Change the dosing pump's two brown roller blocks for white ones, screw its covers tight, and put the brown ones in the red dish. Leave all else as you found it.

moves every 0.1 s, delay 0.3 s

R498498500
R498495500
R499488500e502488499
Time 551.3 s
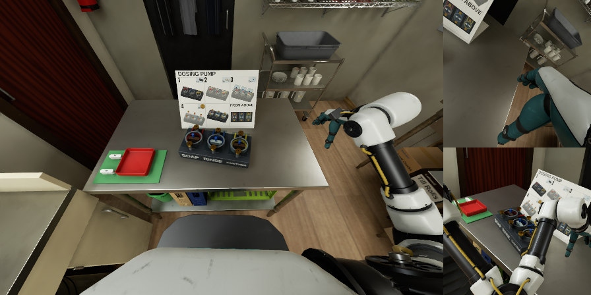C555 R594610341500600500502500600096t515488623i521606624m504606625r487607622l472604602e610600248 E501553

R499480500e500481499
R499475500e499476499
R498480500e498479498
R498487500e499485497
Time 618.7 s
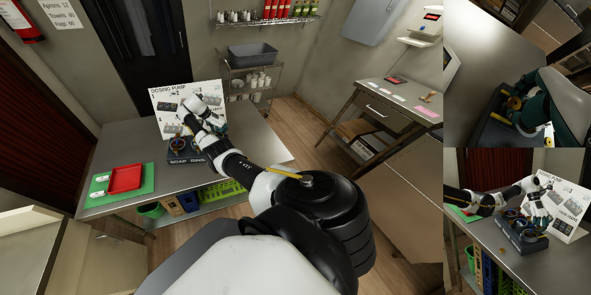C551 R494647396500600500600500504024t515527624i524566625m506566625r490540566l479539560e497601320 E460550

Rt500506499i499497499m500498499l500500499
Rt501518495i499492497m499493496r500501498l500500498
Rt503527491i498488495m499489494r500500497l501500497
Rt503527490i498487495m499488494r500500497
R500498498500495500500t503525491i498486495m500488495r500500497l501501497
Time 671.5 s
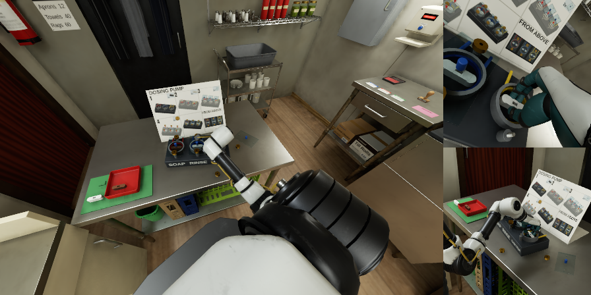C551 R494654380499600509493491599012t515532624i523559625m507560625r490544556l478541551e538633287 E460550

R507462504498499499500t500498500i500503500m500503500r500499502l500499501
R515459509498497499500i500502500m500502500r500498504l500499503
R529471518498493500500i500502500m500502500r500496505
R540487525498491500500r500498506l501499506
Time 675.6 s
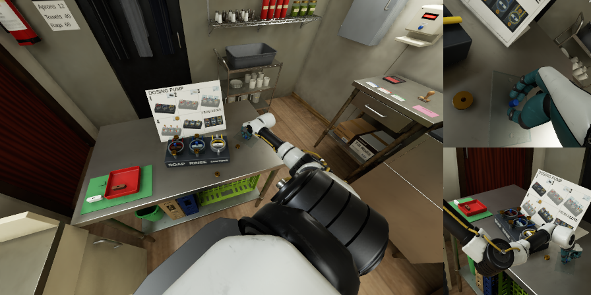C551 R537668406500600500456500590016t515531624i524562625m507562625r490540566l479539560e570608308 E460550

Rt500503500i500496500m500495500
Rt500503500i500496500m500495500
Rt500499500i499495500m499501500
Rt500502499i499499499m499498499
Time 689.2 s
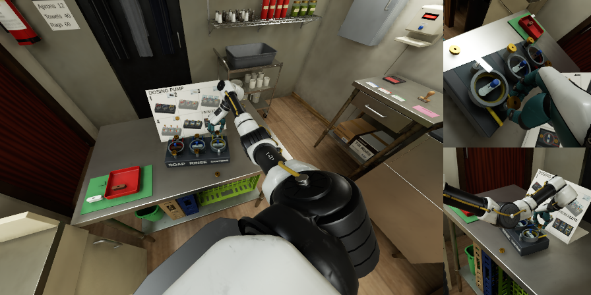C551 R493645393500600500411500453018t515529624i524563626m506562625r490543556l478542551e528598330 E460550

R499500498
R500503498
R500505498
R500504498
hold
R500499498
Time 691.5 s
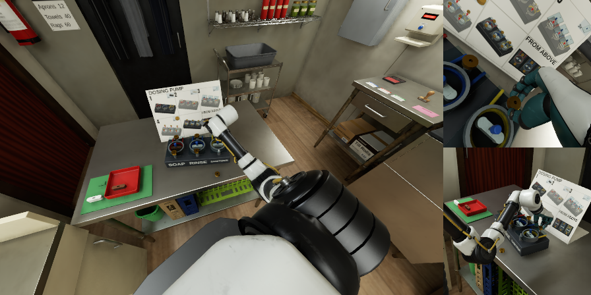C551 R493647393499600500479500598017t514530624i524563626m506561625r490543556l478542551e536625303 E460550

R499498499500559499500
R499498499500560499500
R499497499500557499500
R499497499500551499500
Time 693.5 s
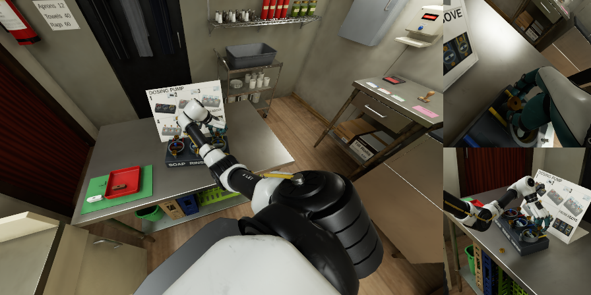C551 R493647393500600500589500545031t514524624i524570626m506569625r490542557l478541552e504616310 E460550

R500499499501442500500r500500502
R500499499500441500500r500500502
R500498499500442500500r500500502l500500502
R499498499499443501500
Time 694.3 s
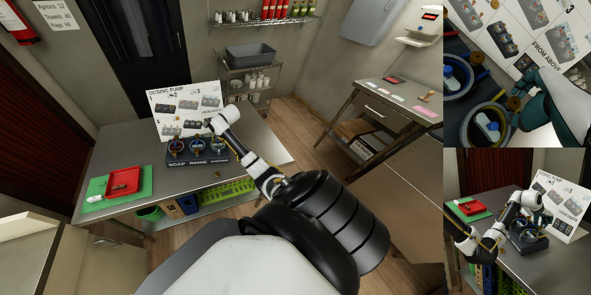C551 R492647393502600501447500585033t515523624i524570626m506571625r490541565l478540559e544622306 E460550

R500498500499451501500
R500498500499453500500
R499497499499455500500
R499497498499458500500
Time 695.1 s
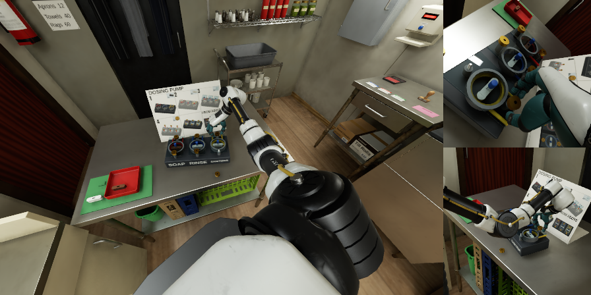C551 R493648393500600501406501466032t515523624i524570626m506570625r490541566l479539560e532602327 E460550

Rt500502500i500497500m500498500
Rt500511500i500494500m500490500
Rt500510500
Rt500504500i500494500m500495500
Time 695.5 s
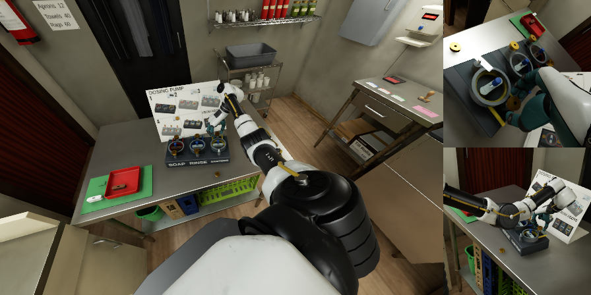C551 R493647392500600501412500453032t515523624i524570626m506570625r490541566l479539560e528599329 E460550

Rt500502499i500499499
Rt501513496i499494498m500495497r500500498l500500499
Rt502524492i498490497m500490495r500500497l500500497
Rt503529489i498487496m500487494l501500497
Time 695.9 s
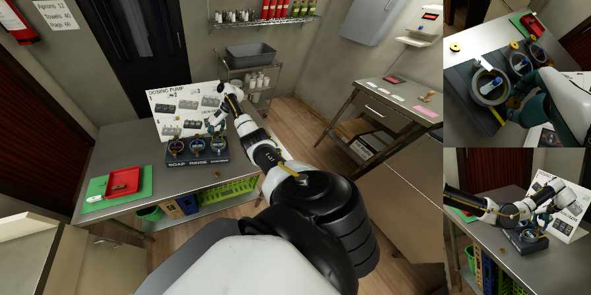C551 R493647393500600500411500454021t515528625i524564626m506564626r490541566l479539560e528599329 E460550

R500498498500501500500t502523492i499491497m500490496r500500497
R500498498500512500500t501519494i499492498m500491497r500500497l501501497
R500498498501528500500
R500498498501539500500t502520493i498492497m499490496r500500497
R500498498500544501500t502523492i498491497m499489495r500500497l500500498
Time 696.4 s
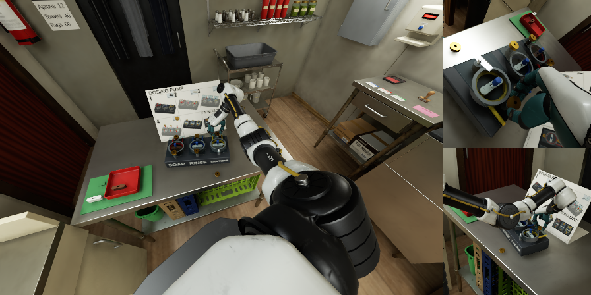C551 R493647393500600500411500454018t515530624i524563625m506563625r490541563l479539557e528599329 E460550

R500498499500547501500t503525490i498489496m499487494l500500498
R499498499500549501500t503523492i499490497m499488495r500501497l500500498
R499498499501549500500t503525491m499487495l500501498
R499498499501550500500t503526490i498489496m499486494
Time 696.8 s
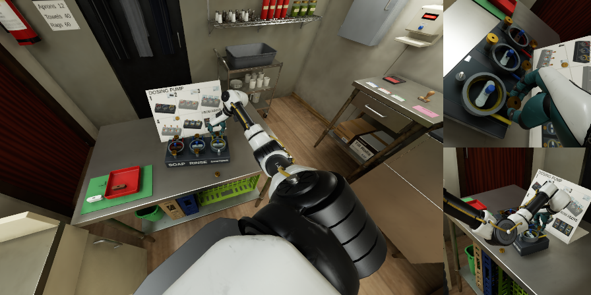C551 R493647393501600500400501501018t515530624i524563625m506563625r490540560l479540554e543608321 E460550

R499498499500552500500r499501499
R499498499500555500500l500501499
R499498500500557500500
R500498500500559500500r500501499
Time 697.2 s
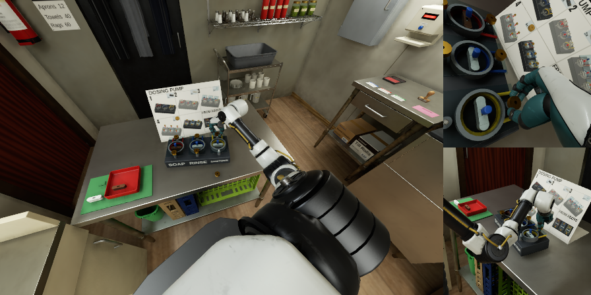C551 R493647393500600500424500565018t515530624i524563625m506563625r490541557l479541551e549617310 E460550

R500498499500559499500
R500498499500559499500
R500498499500559499500
R500498499499559499500
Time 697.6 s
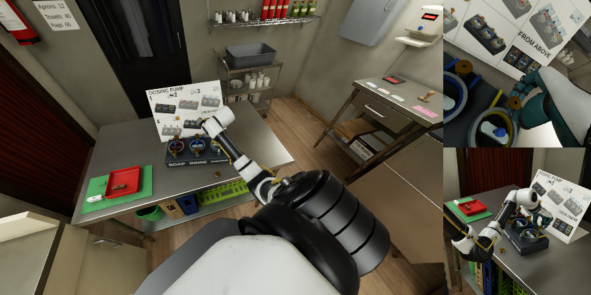C551 R493647393499600500493500600018t515530624i524562625m506563625r490542556l478542551e532626302 E460550

R500498499499559499500
R500498499499558499500
R500497498500553499500
R501497498500547500500
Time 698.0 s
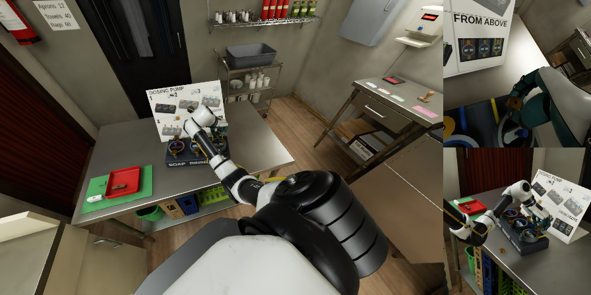C551 R493647393499600501569500572017t515530624i524562625m506563625r490543556l478542551e511621305 E460550

R501497498500538500500
R501497498499522500500
hold
Rt503524491i498491497m500488494r500501500
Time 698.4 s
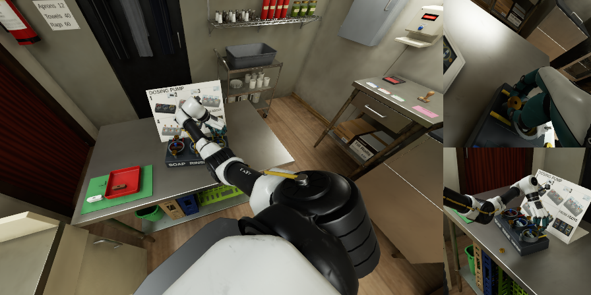C551 R493648393500600501600500505017t515530624i524562625m506563625r490543556l478542551e498606316 E460550

Rt503526490i498490497m500487494
Rt502516495i499494498m500492497
Rt500503500i500499500m500499500r500499500
R500498498500493500500t500498500i500502500m500502500
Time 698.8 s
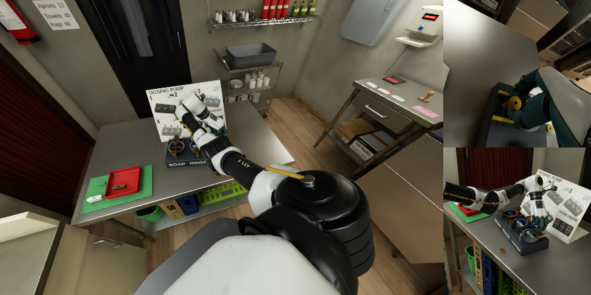C551 R493647393500600500599500485018t515530624i523562625m506563625r490543556l478542551e496599320 E460550

R500498498500476500500t500497500i500504500m500504500
R500498498500462500500t500495499i500506500m500506500r500500501l500499501
R500499497500452500500t500495500i500506500m500506500r500499502l501497503
R500499498501446500500i500503500m500503500r500498506l500499504
R500499498501443500500t500499500i500501500r500499505l500499503
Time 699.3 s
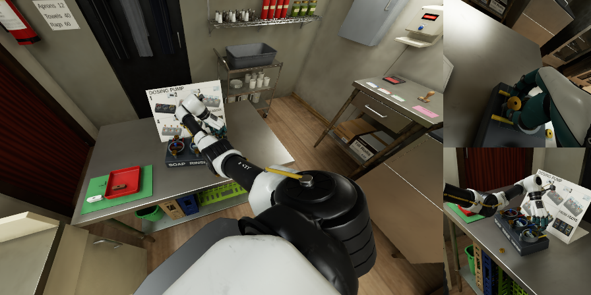C551 R493647393500600500600500500023t515527624i523565625m506565625r490542556l478542551e497604318 E460550

R500498499500442500500l500500506
R500498499500441499500t500501500i500501500r500500502
R500498499500441500500r500500502
R500498499500441500500r500500502
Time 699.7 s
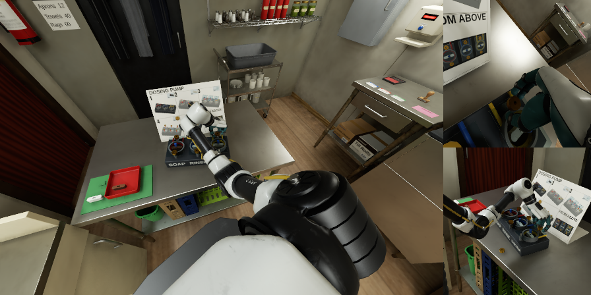C551 R493647393500600500574500567032t515522624i524570625m506570625r490540561l478540554e509620306 E460550

R500498499500442501500r500500502
R499499499500442501500r500500502
R499498498500443501500
R499498499499446501500r500500501
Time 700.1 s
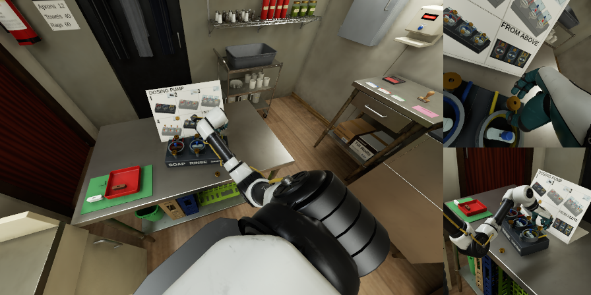C551 R493647393501600500500500600032t515523624i524571625m506570625r490541563l478540559e529626302 E460550

R500498499499449501500
R500497500499451501500
R500497500499451500500
R500497500499451500500
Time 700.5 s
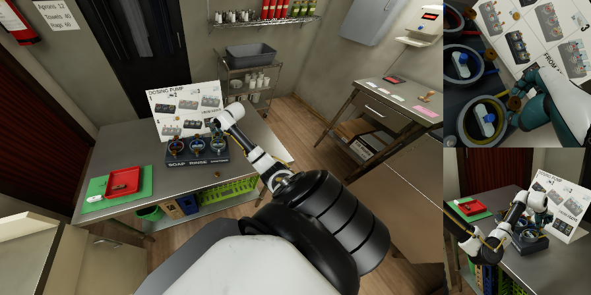C551 R492648392501600501428500569032t515523624i524571625m506570625r490541565l478540559e548618309 E460550

R499498499499453501500
R499498499499456501500
R499497499500461500500
R499496497500474500500
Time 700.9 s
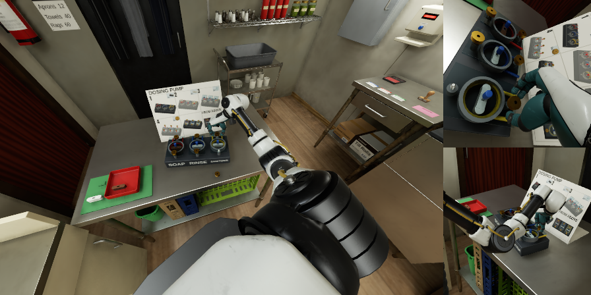C551 R493648393501600501400501506032t515523624i524571625m506570625r490541565l478540559e544609320 E460550

hold
hold
R501498498
Rt500506500i500496500m500495500
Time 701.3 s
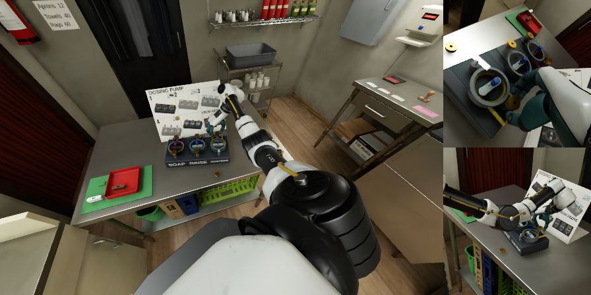C551 R492647393500600501411500455032t515523624i524571625m506570625r490541565l478540559e529600329 E460550

Rt500510500i500490500
Rt500504500m500495500
Rt500501500i500496500m500495500
Rt500499500i500501500m500495500
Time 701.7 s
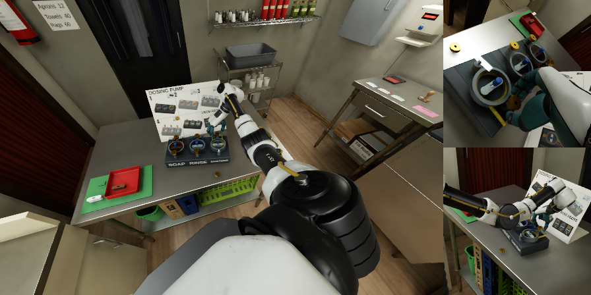C551 R493647393500600500411500454030t515524624i524570625m506569625r490541565l478540559e528599329 E460550

Rt500507498i499497499m500498499
Rt501518495i499492498m500495497r500500498l501500498
Rt501519495m500494497r500500497
R500498499500502500500t502519494i499491497m500493496l501500497
R500498499500516500500t502519494m500492497r500500497
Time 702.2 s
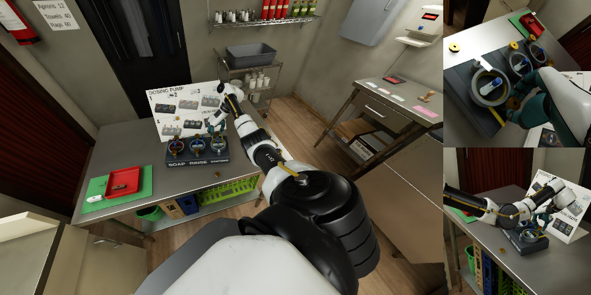C551 R493647393500600500411500454021t515527625i524564625m506564626r490541565l478540559e528599329 E460550

R500498498501532500500i498490497r500500497l500500498
R500498498501541500500t502521493i498489497m500491497l500500498
R500498498500545501500t502523492i497488496m500489496r500500497l500500498
R499498498500548501500t503526490i497486495m499488495l500501498
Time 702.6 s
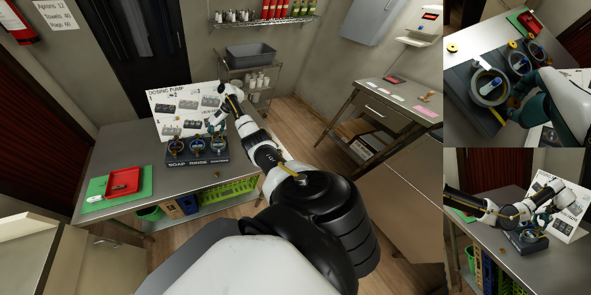C551 R493648393500600500408500462018t515530624i524563625m506564625r490540562l479540556e531601328 E460550

R499498498500549500500t503524491i497488496m499489495r500501497l500501498
R499498499500549500500t504526489i498486495m499488494l500501498
R499498499501550500500t505526490m500488495l500501498
R499498499501553500500r499501499
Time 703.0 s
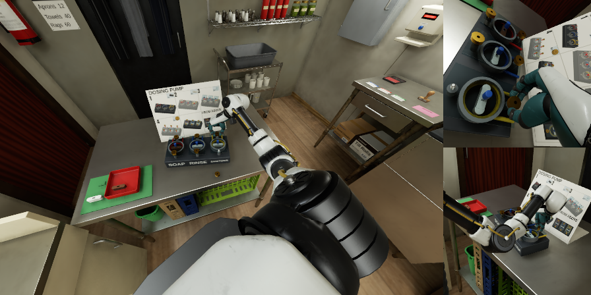C551 R492647393501600500403500523017t514531624i524563625m506564625r491540559l479540554e547611317 E460550

R499498499500555500500r499501499l500501499
R499498499500558500500
R499498500500559500500
R499498500500559499500
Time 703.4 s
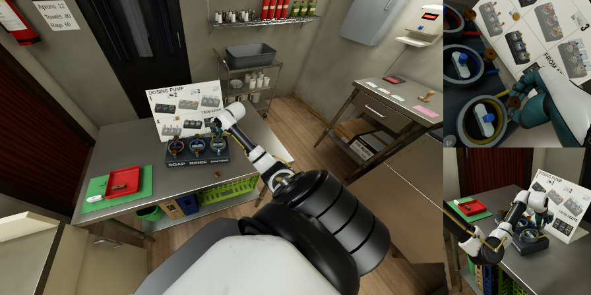C551 R493647393500600500442500581016t515531624i525562625m506563625r490541557l478541551e546621307 E460550

R499498499500559499500
R500498499500559499500
R500498499499559499500
R500498500499559499500
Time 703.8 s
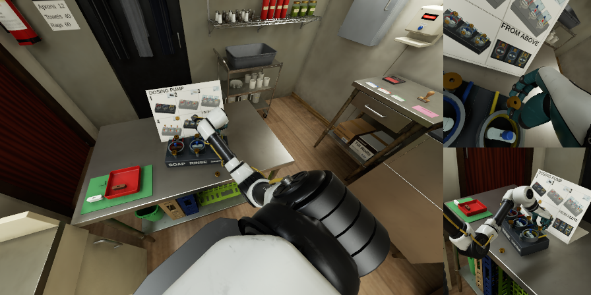C551 R493647393499600500520500598017t515531624i525562625m506563625r490542556l478542551e525626302 E460550

R500497499499557499500
R500497499499551500500
R500497499499546500500
R500497498499533500500
